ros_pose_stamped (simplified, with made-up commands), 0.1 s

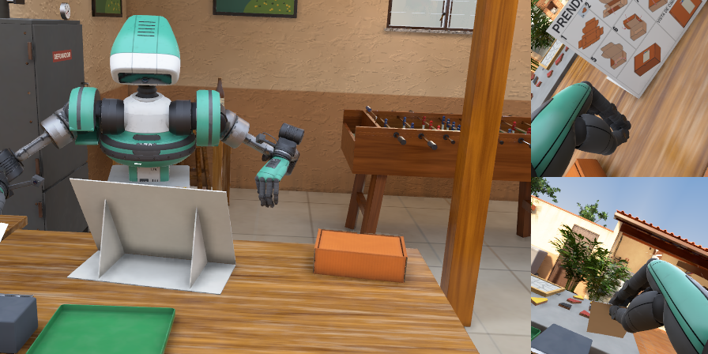R 726 -308 1004, 81 20 -55, 57 -10 82, 0, tips 15 39 124, 20 49 125, 4 53 125, -13 54 121, -28 49 109. L 403 363 943, 0 0 -100, -74 67 0, 0, tips 14 -39 124, 22 -48 125, 5 -49 125, -12 -51 122, -27 -53 109. Base. Camera 2026 126 1461, -96 14 -26, 13 99 4
right_pose: {position: {x: 0.7265, y: -0.3080, z: 1.0041}, orientation: {x: 0.618, y: 0.625, z: 0.406, w: 0.249}}
right_gripper: {position: 0.0000}
right_thumb: {thumb_x: 0.0145, thumb_y: 0.0388, thumb_z: 0.1236}
right_index: {index_x: 0.0200, index_y: 0.0488, index_z: 0.1250}
right_middle: {middle_x: 0.0039, middle_y: 0.0526, middle_z: 0.1247}
right_ring: {ring_x: -0.0127, ring_y: 0.0545, ring_z: 0.1207}
right_little: {little_x: -0.0276, little_y: 0.0487, little_z: 0.1092}
left_pose: {position: {x: 0.4031, y: 0.3634, z: 0.9427}, orientation: {x: -0.405, y: 0.914, z: 0.000, w: 0.002}}
left_gripper: {position: 0.0000}
left_thumb: {thumb_x: 0.0138, thumb_y: -0.0392, thumb_z: 0.1238}
left_index: {index_x: 0.0216, index_y: -0.0483, index_z: 0.1249}
left_middle: {middle_x: 0.0047, middle_y: -0.0494, middle_z: 0.1248}
left_ring: {ring_x: -0.0125, ring_y: -0.0509, ring_z: 0.1218}
left_little: {little_x: -0.0272, little_y: -0.0529, little_z: 0.1090}
base: {forward: 0.0000, left: 0.0000, turn_left: 0.000}

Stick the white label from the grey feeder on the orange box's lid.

right_pose: {position: {x: 0.7149, y: -0.3151, z: 1.0511}, orientation: {x: 0.612, y: 0.623, z: 0.412, w: 0.260}}
right_thumb: {thumb_x: 0.0161, thumb_y: 0.0446, thumb_z: 0.1212}
right_index: {index_x: 0.0200, index_y: 0.0438, index_z: 0.1230}
right_middle: {middle_x: 0.0039, middle_y: 0.0516, middle_z: 0.1247}
right_ring: {ring_x: -0.0127, ring_y: 0.0543, ring_z: 0.1206}
right_little: {little_x: -0.0275, little_y: 0.0487, little_z: 0.1092}
left_pose: {position: {x: 0.4031, y: 0.3636, z: 0.9425}, orientation: {x: -0.405, y: 0.914, z: 0.000, w: 0.002}}
left_gripper: {position: 0.0005}
left_thumb: {thumb_x: 0.0142, thumb_y: -0.0433, thumb_z: 0.1227}
left_index: {index_x: 0.0219, index_y: -0.0496, index_z: 0.1250}
left_middle: {middle_x: 0.0047, middle_y: -0.0492, middle_z: 0.1247}
left_ring: {ring_x: -0.0125, ring_y: -0.0516, ring_z: 0.1218}
left_little: {little_x: -0.0272, little_y: -0.0528, little_z: 0.1090}
